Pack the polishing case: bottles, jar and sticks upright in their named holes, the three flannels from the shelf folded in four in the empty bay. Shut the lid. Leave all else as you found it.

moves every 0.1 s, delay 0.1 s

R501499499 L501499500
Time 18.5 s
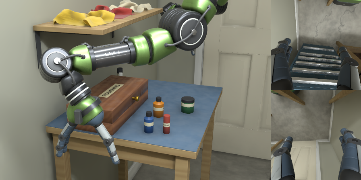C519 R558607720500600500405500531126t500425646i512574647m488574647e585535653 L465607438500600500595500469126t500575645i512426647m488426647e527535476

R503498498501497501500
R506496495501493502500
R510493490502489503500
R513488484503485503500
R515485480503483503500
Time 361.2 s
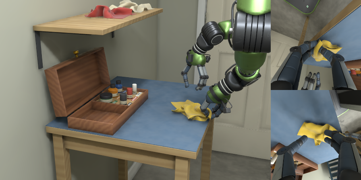C519 R555614597493598484572494431045t500468645i512530647m488530647e653533612 L568631557490587549402500480000t500508646i512496647m488496648e570535465

R487504512504480501500
R487505512504481501500
R487505512504482501500
R488504511504484501500
R491504509503486501500
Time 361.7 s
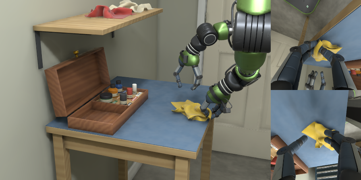C519 R550617602496599488588498453045t500468645i512530647m488530647e650535606 L568631557490587549402500480000t500508646i512496647m488496648e570535465

R493503507502489501500
hold
R499501502501497500500
R500500501
hold
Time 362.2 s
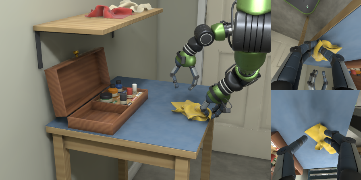C519 R548617604496599490593500462045t500468645i512530647m488530647e648536604 L568631557490587549402500480000t500508646i512496647m488496648e570535465

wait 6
R501500499500504500500t500503500i500497500m500497500
R501501498500509500500
R502502497500515499500t500513497i500490498m500490498
R502502496500518499500t500503500i500498500m500497500
R502502497501521498500t500511497i500491498m500491498
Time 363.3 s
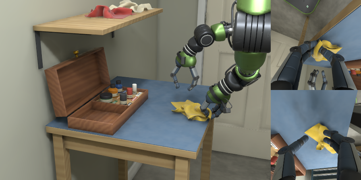C519 R548618604496599491588499452032t500476644i512525646m488525646e648536606 L568631557490587549402500480000t500508646i512496647m488496648e570535465

R501502497501521498500t500496501i500502501m500502501
R501502497501522499500
R501503496501522499500t500494502
R502503496501522499500
R501503496500521499500
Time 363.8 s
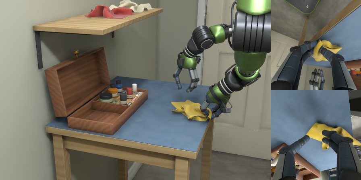C519 R549619602495600493568498426035t500473645i512525647m488525647e643537610 L568631557490587549402500480000t500508646i512496647m488496648e570535465

R501502497500521498500
R502503497500521498500
R502502496501521498500
R502502496501521498500
R502503496500522498500
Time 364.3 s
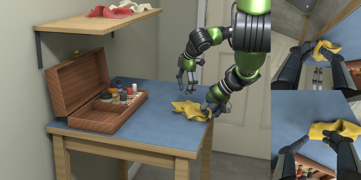C519 R549620601496600495541497409036t500473646i512526647m488526647e638539610 L568631557490587549402500480000t500508646i512496647m488496648e570535465

R502503497500522498500
R502503497500521498500
R502502496501521498500
R502502496501521498500
R502503496500521498500
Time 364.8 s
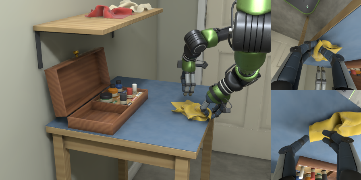C519 R550622599497600497510497401036t500473646i512526647m488526647e631540609 L568631557490587549402500480000t500508646i512496647m488496648e570535465

R502503497500521498500
R502503497500522498500
R502502497500522498500
R502503497500521498500
R502508497501518499500
